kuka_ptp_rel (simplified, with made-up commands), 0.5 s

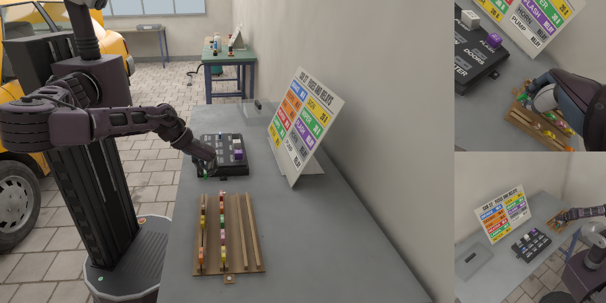R joints 108 61 -117 123 60 -52 58, 480 -176 93, 0 0 -100, 96 29 0, 4, tips 12 30 104, 20 46 106, 5 47 105, -8 34 50, -18 33 45. Torso joints 621. Base. Camera 698 -755 526, -22 83 -51, 97 24 -2

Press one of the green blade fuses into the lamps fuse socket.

PTP_REL {A1 -0.64, A2 -19.30, A3 3.91, A4 1.71, A5 -2.91, A6 -9.01, A7 20.58}
GRIP(0.0)
SET_ring({ring_x 0.1, ring_y 0.5, ring_z -1.4})
SET_little({little_x -0.4, little_y 0.9, little_z -1.6})
